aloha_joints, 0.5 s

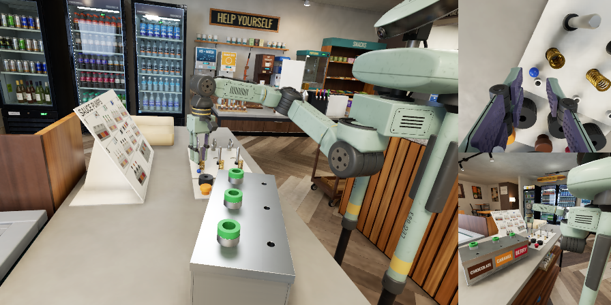R joints 71 106 -80 100 108 -96 84, 692 -154 76, 0 0 -100, -79 -61 0, 28. Torso joints 606. Base. Camera 607 688 397, -2 -94 -34, -100 -1 8
[1.239, 1.855, -1.399, 1.749, 1.887, -1.680, 1.463, 0.23, 0.606, 0.000, 0.000, 0.000]

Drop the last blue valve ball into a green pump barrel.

[1.238, 1.822, -1.428, 1.774, 1.849, -1.653, 1.475, 0.24, 0.606, 0.000, 0.000, 0.000]
